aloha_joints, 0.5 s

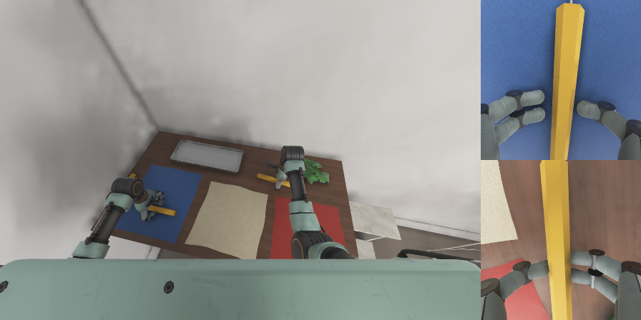R joints 13 -7 87 -4 -98 21, 503 -180 838, 1 4 -100, 94 -35 0, 20, tips 0 -21 129, 12 17 131, -12 16 130. L joints -10 32 100 31 -87 -7, 377 399 805, 0 0 -100, -98 20 0, 37, tips 0 27 129, 12 -27 130, -12 -26 131. Torso joints 807. Base. Head 0 55. Camera 143 9 1558, 56 0 -83, 0 -100 1
[-0.181, 0.550, 1.738, 0.536, -1.525, -0.117, 0.29, 0.000, 0.027, 0.129, 0.012, -0.027, 0.130, -0.012, -0.026, 0.131, 0.222, -0.118, 1.514, -0.076, -1.709, 0.367, 0.16, 0.000, -0.021, 0.129, 0.012, 0.017, 0.131, -0.012, 0.016, 0.130, 0.807, 0.000, 0.000, 0.000, 0.001, 0.959]

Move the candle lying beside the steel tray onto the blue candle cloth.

[-0.191, 0.628, 1.832, 0.610, -1.584, -0.053, 0.30, 0.000, 0.028, 0.130, 0.012, -0.027, 0.130, -0.012, -0.027, 0.131, 0.222, -0.118, 1.514, -0.076, -1.710, 0.367, 0.05, 0.000, -0.019, 0.128, 0.012, 0.015, 0.130, -0.012, 0.014, 0.129, 0.807, 0.000, 0.000, 0.000, 0.002, 0.959]
